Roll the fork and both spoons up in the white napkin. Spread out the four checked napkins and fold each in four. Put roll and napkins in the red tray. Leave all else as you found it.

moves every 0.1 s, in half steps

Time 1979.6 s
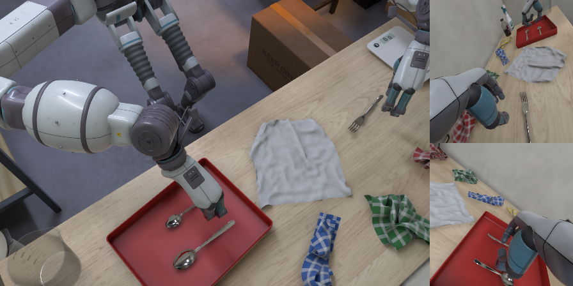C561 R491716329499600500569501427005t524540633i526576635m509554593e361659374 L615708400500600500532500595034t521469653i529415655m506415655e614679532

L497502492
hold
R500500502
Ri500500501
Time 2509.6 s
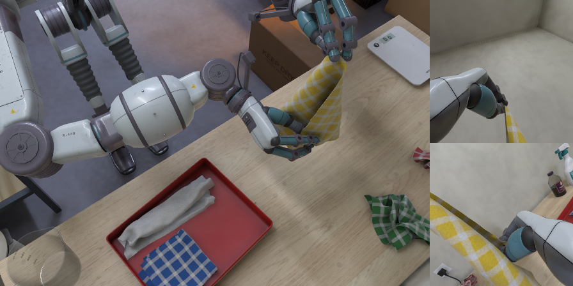C561 R551685355595531493493500400000t520550653i530562655m505563654e397684346 L552627366526521406489598518000t519449653i532438655m506441654e560659534

Le495538493
Le494536495
Le495536493
Le493540491
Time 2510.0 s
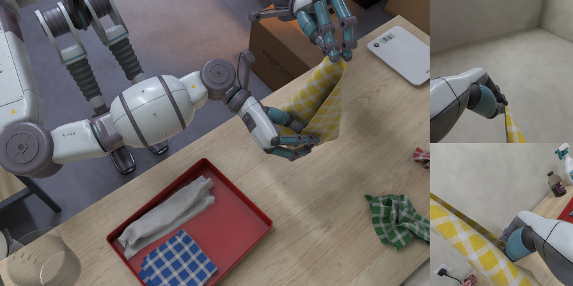C561 R551685355595531493493500400000t520550653i530562655m505563654e397684346 L551627366526521406489598518000t519449653i532438655m506441654e559667533

Le493540491
Le491538491
R498500498500500502500 L502502502e491538493
R491492493499496506500e487494493 L511506509500508500500
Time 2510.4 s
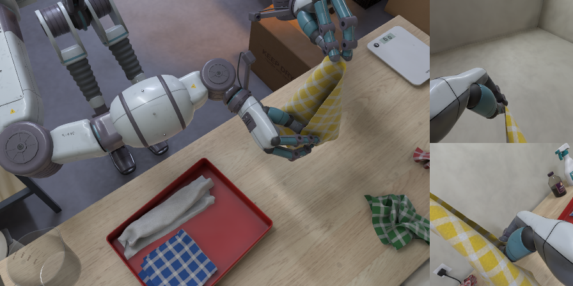C561 R551685355595532494493500400000t520550653i530562655m505563654e397683346 L552627367526521406489598518000t519449653i532438655m506441654e557674531

R481486490501492514500e479496490 L520516518502516500500
R473476487500488518500e469488485 L530516527502522500500
R469470487498486522500 L533520529504526502500
R465466483498484526500 L537528530506530503500
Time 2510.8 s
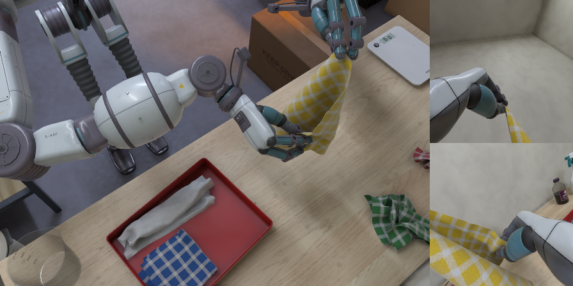C561 R545681352590545501502499400000t520550653i530562655m505563654e391680343 L557631372510523403492597522000t519449653i532438655m506441654e555679538

R465462483497482530500 L541532530508532501500
R465460483497482532500 L543538532508532501500
R467458485497480532500e472414473 L541536532508532501500
R469456487497480534500 L535536529508534501500
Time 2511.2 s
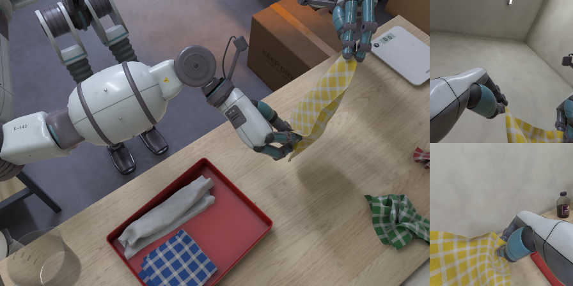C561 R538674350579561510513499401000t520551653i530562655m505563654e385665337 L564638378490528404497596528000t519449653i532438655m506441654e548696537

R473454489497480534500 L530532525508532501500e487536465
R480454496495482532500 L523532516506530499500e495520467
R486456499493484529500 L515532509506528499500e503504470
R494456503493484529500 L506532505508526497500e507496472
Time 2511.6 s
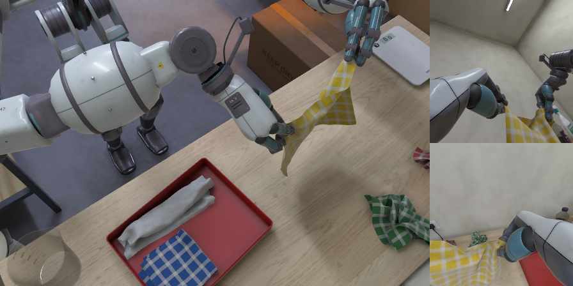C561 R532665349559579516527500404000t520551653i530562655m505563654e384649335 L568646383468533411505594533000t519449653i532438655m506441654e546701531

R499448508491482527500 L500530502511524495500e509492473
R499446512489480529500 L496530500511522495500
R499444512487480529500 L496534498511522493500
R501440514485480529500 L494534495509524491500
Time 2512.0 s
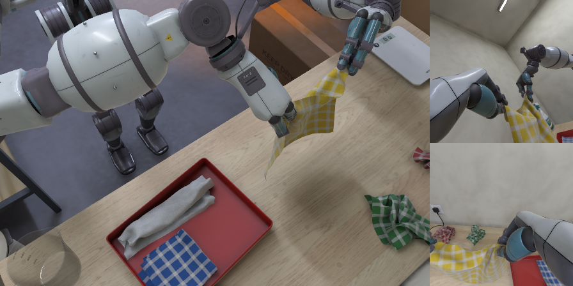C561 R531654351540590517541499409000t519551653i530562655m505563654e390635336 L567654383456541420516591538000t519449653i532438655m506441654e548700525

R501440514483480529500e536426519 L494534495509524491500
R503438514483480529500e536424521 L493536493511522491500
R503440512485480527500e536434523 L491534493511520491500
R503444514486480525500e534442525 L488532495511520491500
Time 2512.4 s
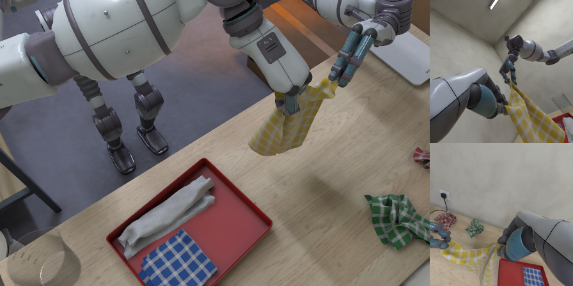C561 R531641354519598510554499416000t519551653i530562655m505563654e397621341 L565661382447549430527587540000t519449653i532438655m506441654e550698518

R503440512486482523500 L490524495509518491500
R501456512486484523500 L491532493509516491500
R503456512488486517500 L493520493507514491500
R501466508491488513500 L492518495507510493500
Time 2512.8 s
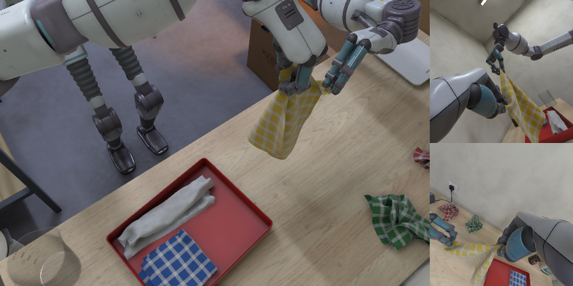C561 R531632356504600503563500422000t519551653i530562655m505564654e404610346 L563667381444556439538583541000t519449653i532438655m506441654e551695512

R501476506493490509500 L492512495504508496500
R500486502495496506500 L496506496502504498500
R500496502 L498502498
hold
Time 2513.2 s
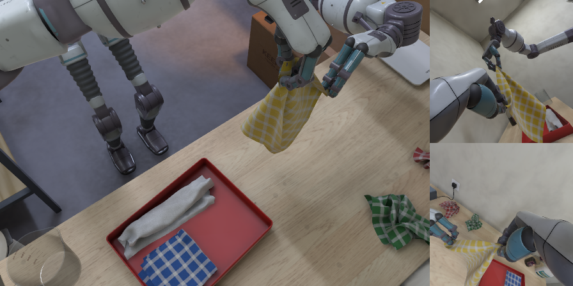C561 R530629357500600500565500424000t519551653i530562655m505564654e406607348 L562668381443557441539582541000t519449653i532438655m506441654e551694510

hold
hold
hold
hold
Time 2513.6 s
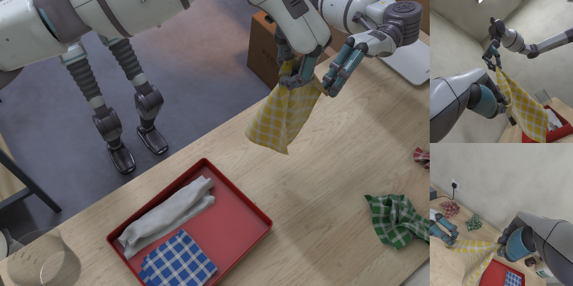C561 R531629357500600500565500424000t519551653i530562655m505564654e406607348 L562668381443557441540582541000t519449653i532438655m506441654e551694511

hold
hold
hold
hold
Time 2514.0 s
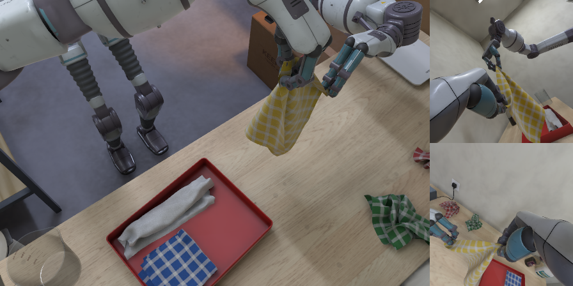C561 R531629357500600500565500424000t519551653i530562655m505564654e406607348 L562668381443557441540582541000t519449653i532438655m506441654e551694511

hold
hold
L498502498
L496504498t506474488i497517492m501504496
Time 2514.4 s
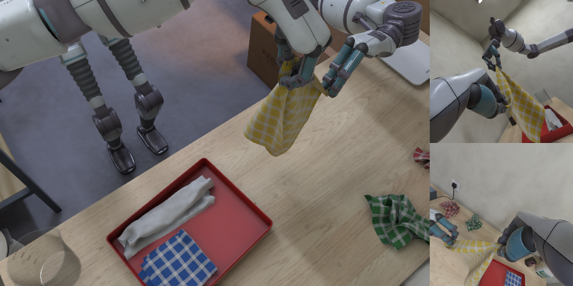C561 R531629357500600500565500424000t519551653i530562655m505564654e406607348 L562668380443557441540582541000t519449653i531438655m506441654e551694511

L494506495t504495497i498500499m500493499
L494508495t503513501i499492499m499483501
L492508495t503518501i500485500m500485501
L493508493t504518501i500480500m501485501
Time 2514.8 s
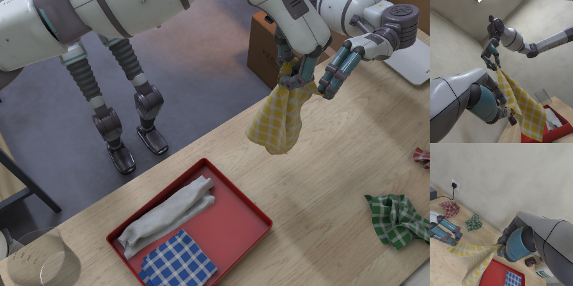C561 R531629357500600500565500424000t519551653i530562655m505564654e406607348 L560670380443557441540582541015t521461653i529426655m505425654e551695510

L491510493t501508500i500488500m501493500
L491512493t500501500i500497500
L491510493i500502500
L491510493
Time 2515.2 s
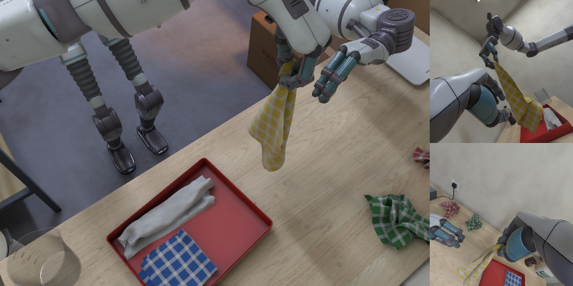C561 R531629357500600500565500424000t519551653i530562655m505564654e406607348 L558672378443557441540582541025t522465653i529419655m506419654e550696510

L491510493
L491510493
L492506495
L492506495
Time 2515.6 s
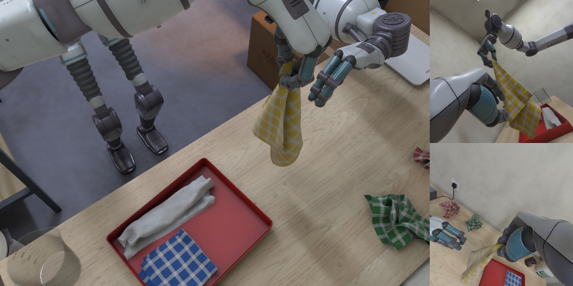C561 R531629357500600500565500424000t519551653i530562655m505564654e406607348 L556674377443557441540582541025t522465653i530419655m506419654e550698510

L494504495
L496504498
hold
L500502500
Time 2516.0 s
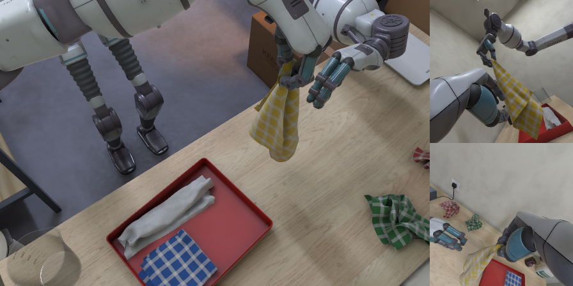C561 R531629357500600500565500424000t519551653i530562655m505564654e406607348 L556674376443557441540582541025t522465653i530419655m506419654e550698510

hold
hold
hold
hold
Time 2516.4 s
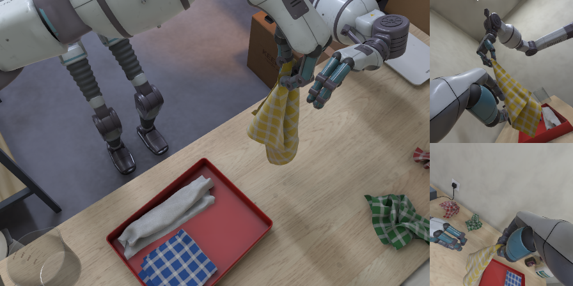C561 R531629357500600500565500424000t519551653i530562655m505564654e406607348 L556675376443557441540582541025t522465653i530419655m506419654e550698510

L502498502508500501500
L506498505518500504500
L510498505524500504500
L511500507528498507500
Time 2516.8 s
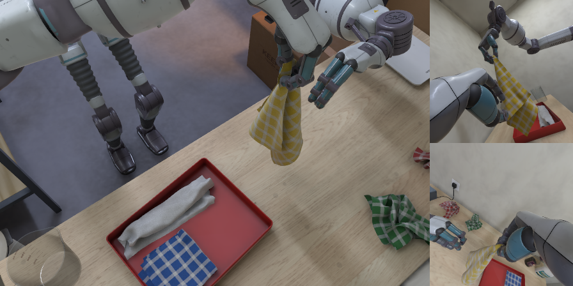C561 R530629357500600500565500424000t519551653i530562655m505564654e406607348 L557675377441563449538577551025t522465653i530419655m506419654e551694510

L515500507531498509500
L515500509533496509500
L513498509535496509500
L513500509535494511500
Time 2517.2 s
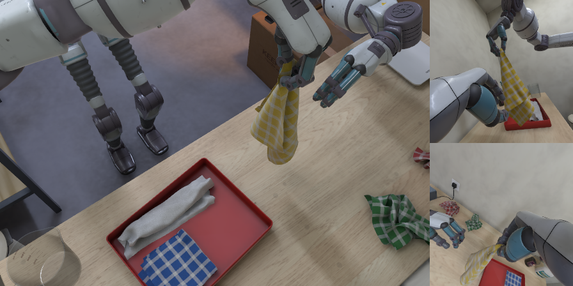C561 R531629357500600500565500424000t519551653i530562655m505564654e406607348 L560675380437569464531564570025t522465653i530419655m506419654e555687511

L513500507535492511500
L511502507533492511500
L509500507531490513500
L505504507527486513500
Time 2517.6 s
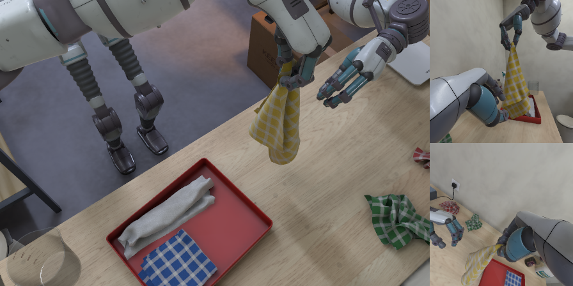C561 R531629357500600500565500424000t519551653i530562655m505564654e406607348 L562675382433570477520548585025t522465653i530419655m506419654e557680511

L504502504523484512500
L500502504519482512500
L500502504515480513500
L499504506515478515500
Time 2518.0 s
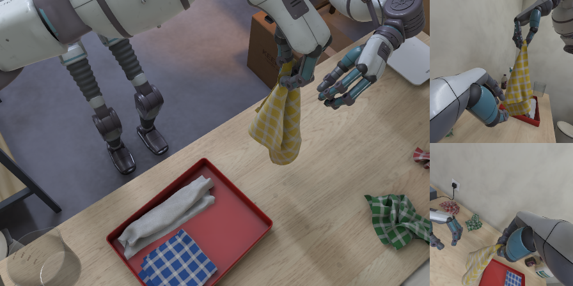C561 R531629357500600500565500424000t519551653i530562655m505564654e406607348 L562676383430567477507538592025t522465653i530419655m506419654e558678517

L499504506514474517500
L499502506512472517500
L497502506510474517500
L495502506508476517500e503460555
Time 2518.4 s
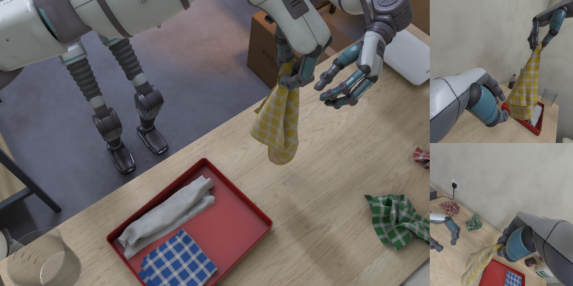C561 R531629357500600500565500424000t519551653i530562655m505564654e406607348 L561676383426560470483527595025t522465653i530419655m506419654e558676526

L494502503508478517500e509424555
L500500504507478515500e509410553
L500502504507480513500e508412541
L499504506505480513500e505422535
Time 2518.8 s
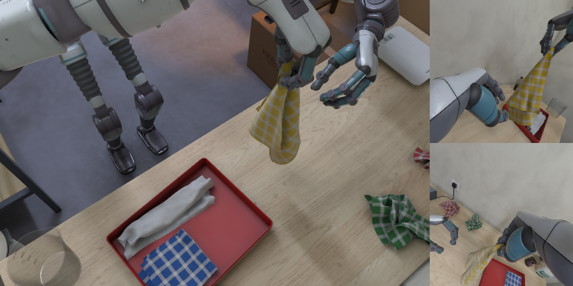C561 R530629357500600500565500424000t519551653i530562655m505564654e406607348 L560676384425554462467519592025t522465653i530419655m506419654e559660536

L501502506505482513500e501432528
L499502506505482513500e500434522
L497502506505482513500e498438522
L498502504505482511500
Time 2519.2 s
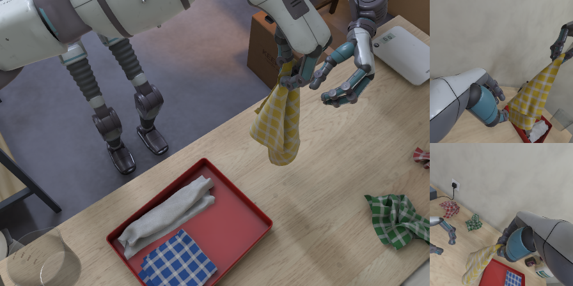C561 R531629357500600500565500424000t519551653i530562655m505564654e406607348 L560677384425548455455513588025t522465653i530419655m506419654e559646542

L500502504505482511500
L498502504505482513500
L498502504505482513500
L498502504505482513500
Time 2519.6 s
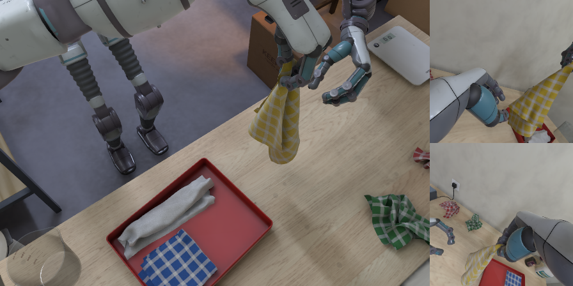C561 R531629357500600500565500424000t519551653i530562655m505564654e406607348 L560677385428543446441504581025t522465653i530419655m506419654e559636545

L498502504503484510500
L498502504503488506500
hold
hold
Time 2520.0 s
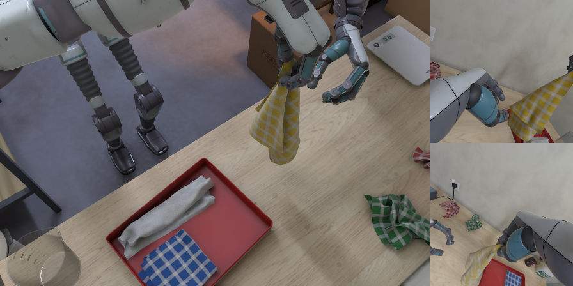C561 R530629357500600500565500424000t519551653i530562655m505564655e406607348 L560677386430541441436500576025t522465653i530419655m506419654e558631546

hold
hold
hold
hold
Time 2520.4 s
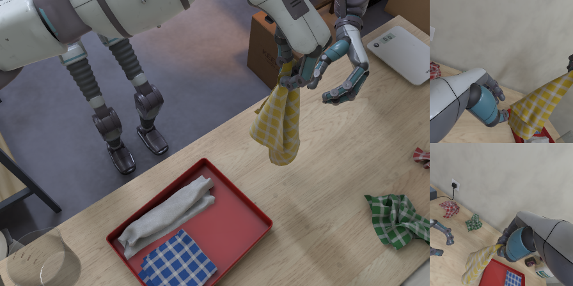C561 R531629357500600500565500424000t519551653i530562655m505564655e406607348 L560677386430541442436500577025t522465653i530419655m506419654e558630546

hold
hold
hold
hold
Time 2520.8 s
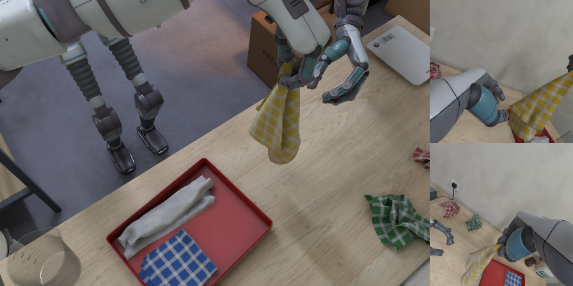C561 R531629357500600500565500424000t519551653i530562655m505564655e406607348 L560677386430541442436500577025t522465653i530419655m506419654e558630546

hold
hold
hold
hold
hold
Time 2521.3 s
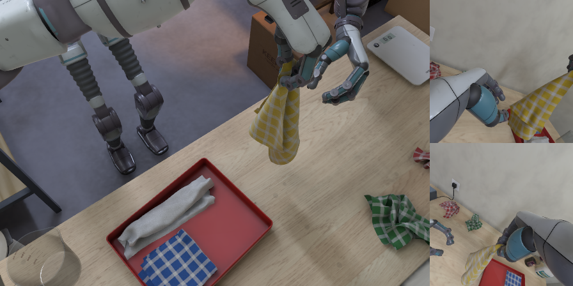C561 R530629357500600500565500424000t519551653i530562655m505564655e406607348 L560677386430541442436500577025t522465653i530419655m506419654e558630546

hold
hold
hold
hold
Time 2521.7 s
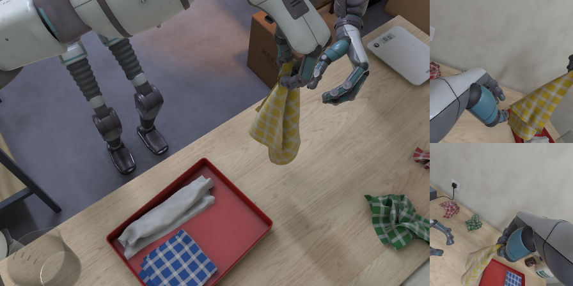C561 R531629357500600500565500424000t519551653i530562655m505564655e406607348 L560677386430541442436500577025t522465653i530419655m506419654e558630546

hold
hold
hold
hold
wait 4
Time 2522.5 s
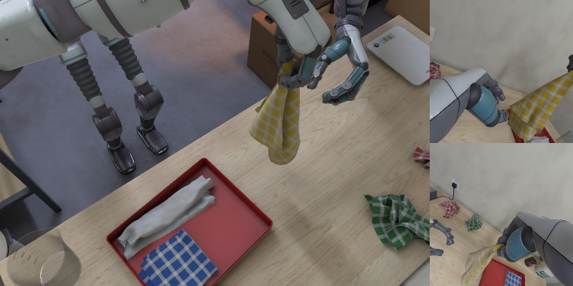C561 R531629357500600500565500424000t519551653i530562655m505564655e406607348 L560677386430541442436500577025t522465653i530419655m506419654e558630546

hold
hold
hold
hold
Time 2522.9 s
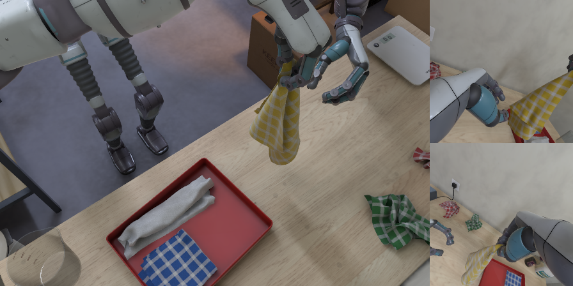C561 R531629357500600500565500424000t519551653i530562655m505564655e406607348 L560677386430541442436500577025t522465653i530419655m506419654e558630546

hold
hold
hold
hold
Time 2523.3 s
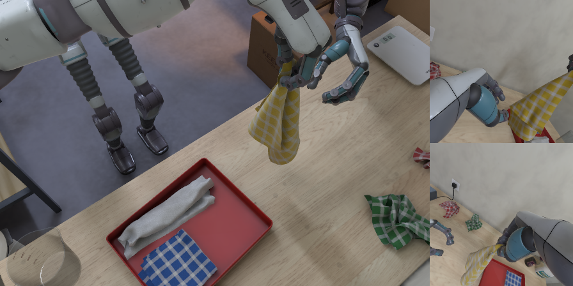C561 R531629357500600500565500424000t519551653i530562655m505564655e406607348 L560677386430541442436500577025t522465653i530419655m506419654e558630546

hold
hold
hold
hold
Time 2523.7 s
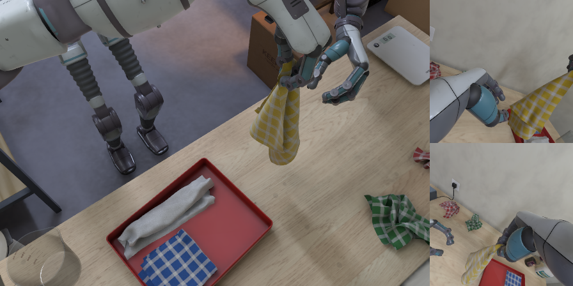C561 R531629357500600500565500424000t519551653i530562655m505564655e406607348 L560677386430541442436500577025t522465653i530419655m506419654e558630546

hold
hold
hold
hold
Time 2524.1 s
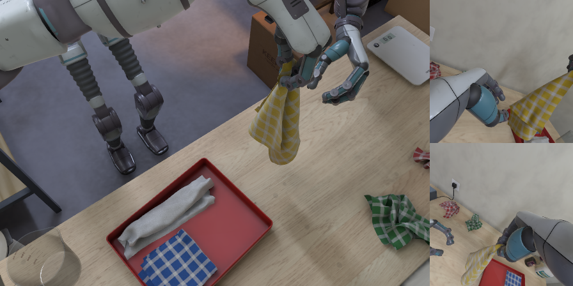C561 R531629357500600500565500424000t519551653i530562655m505564655e406607348 L560677386430541442436500577025t522465653i530419655m506419654e558630546

hold
hold
hold
hold
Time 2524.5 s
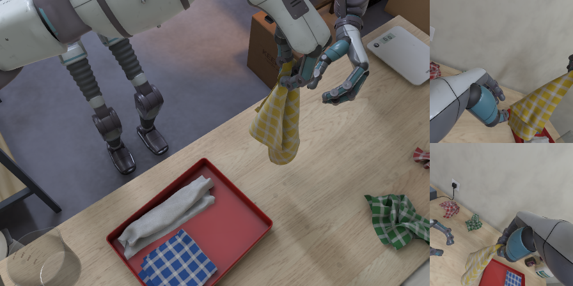C561 R531629357500600500565500424000t519551653i530562655m505564655e406607348 L560677386430541442436500577025t522465653i530419655m506419654e558630546

hold
hold
hold
hold
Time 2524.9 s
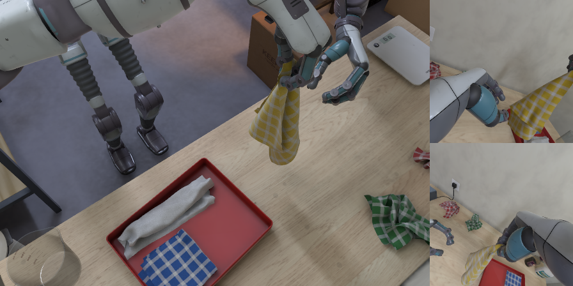C561 R531629357500600500565500424000t519551653i530562655m505564655e406607348 L560677386430541442436500577025t522465653i530419655m506419654e558630546

hold
hold
hold
hold
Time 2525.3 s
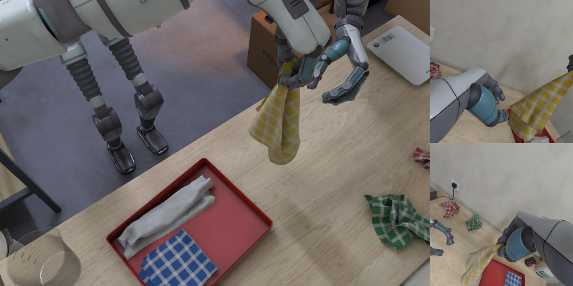C561 R531629357500600500565500424000t519551653i530562655m505564655e406607348 L560677386430541442436500577025t522465653i530419655m506419654e558630546

hold
hold
hold
R500500498504504502500
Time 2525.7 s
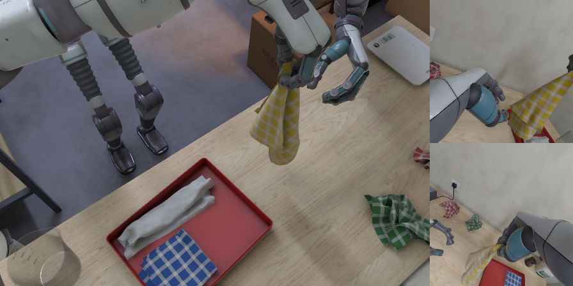C561 R530629357500600500565500424000t519551653i530562655m505564655e406607348 L560677386430541442436500577025t522465653i530419655m506419654e558630546

R500500498508510503500
R502500498512516503500
R502500498514520503500
R500500496518522506500
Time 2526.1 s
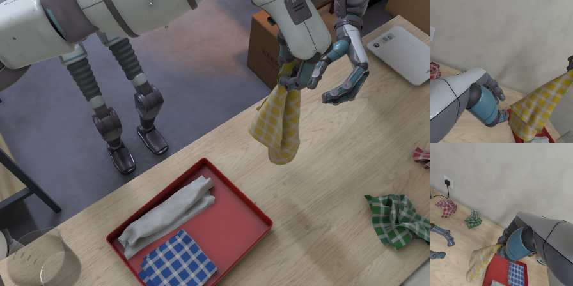C561 R531629357498600508557508418000t519551653i530562655m505564655e408607349 L560677386430541442436500577025t522465653i530419655m506419654e558630546

R500500496520524506500
R501500494519526508500
R501500494521528508500e521496514
R500500496523530508500e519486516
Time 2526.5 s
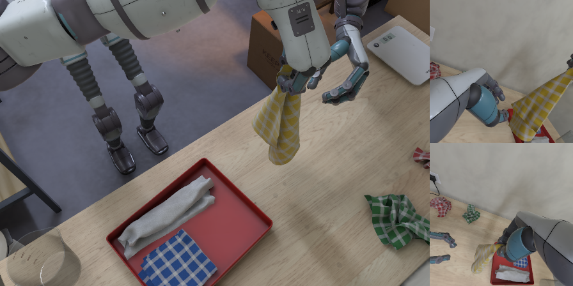C561 R531629356497596526538525411000t519551653i530562655m505564655e413607352 L560677386430541442436500577025t522465653i530419655m506419654e558630546

R500502496523530508500e512476517
R498500496523530508500
R499502494524530506500e511482513
R500502496522530506500e509476515
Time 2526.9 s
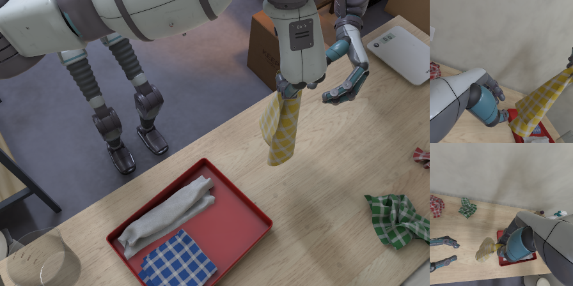C561 R531630356500590543516542411000t520551653i530562655m505564655e416604355 L560677386430541442436500577025t522465653i530419655m506419654e558630546

R498500496521528508500
R498502498519526508500e511492511
R498502496518524506500e505486509
R498500496516522505500
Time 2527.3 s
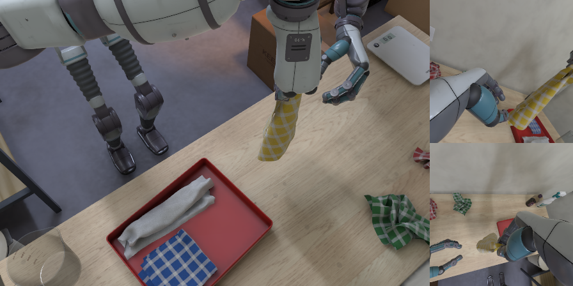C561 R531630356505584555498555416000t520551653i530563655m505564655e417600357 L560677386430541442436500577025t522465653i530419655m506419654e558630546

R498500496516520505500
R500502498512516503500
R500502500510512503500
hold
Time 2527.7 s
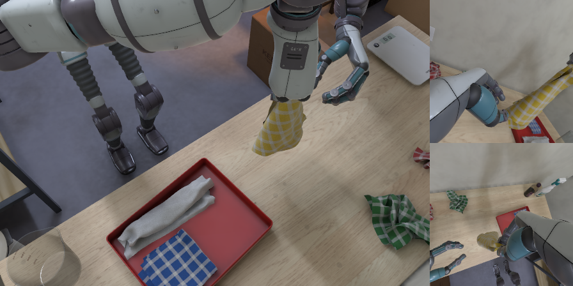C561 R531630356510579561488562422000t520551653i530563655m505564655e419602357 L560677385430541442436500577025t522465653i530419655m506419654e558630546

L500500500
hold
hold
R500500498
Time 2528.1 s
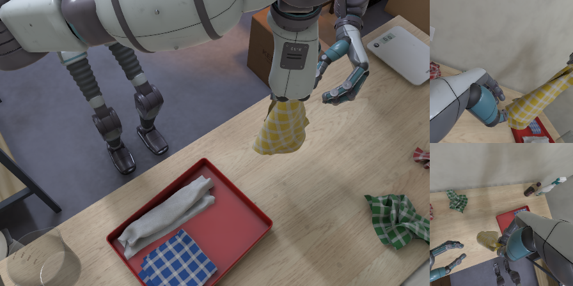C561 R530629356509579561488562422000t520551653i530563655m505564655e419602358 L560677386430541442436500577025t522465653i530419655m506419654e558630546

hold
hold
hold
hold
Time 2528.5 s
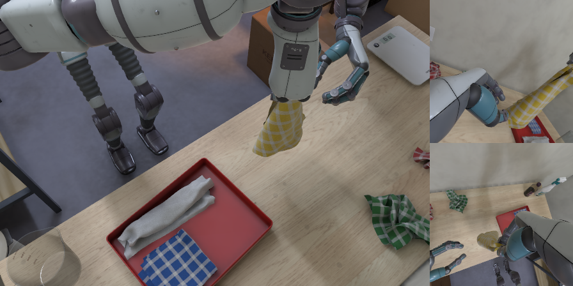C561 R531629356509579561488562422000t520551653i530563655m505564655e419602358 L560677385430541442436500577025t522465653i530419655m506419654e558630546

hold
hold
hold
hold
hold
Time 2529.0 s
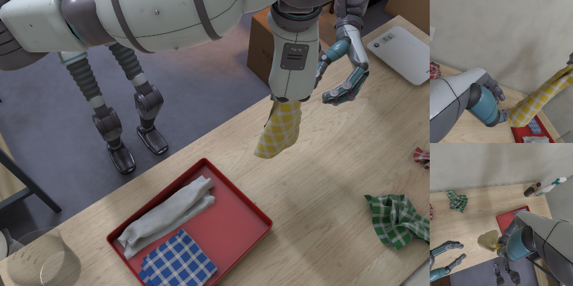C561 R531629356509579561488562422000t520551653i530563655m505564655e419602358 L560677385430541442436500577025t522465653i530419655m506419654e558630546

hold
hold
hold
hold
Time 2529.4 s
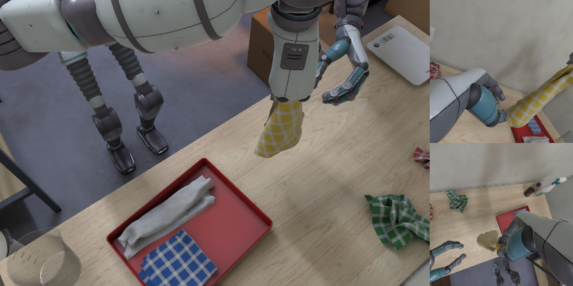C561 R531629356509579561488562422000t520551653i530563655m505564655e419602358 L560677385430541442436500577025t522465653i530419655m506419654e558630546

hold
hold
hold
hold
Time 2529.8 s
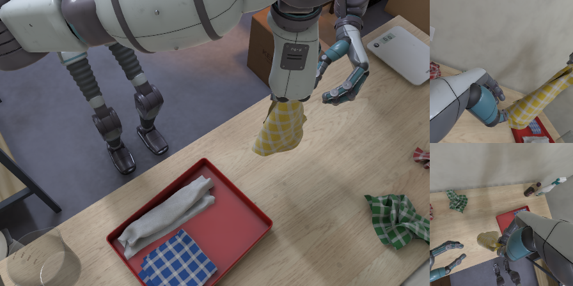C561 R531629356509579561488562422000t520551653i530563655m505564655e419602358 L560677385430541442436500577025t522465653i530419655m506419654e558630546

hold
hold
hold
hold
hold
